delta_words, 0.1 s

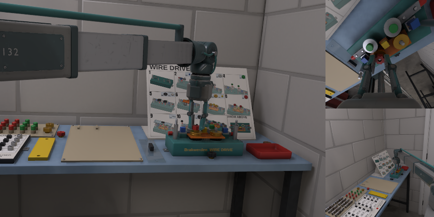R 125 243 1046, 0 100 0, 91 0 -42, 23. Base. Camera 331, 1 19 98, 100 -6 0

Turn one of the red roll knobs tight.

R right 0 ccw 4 open 10
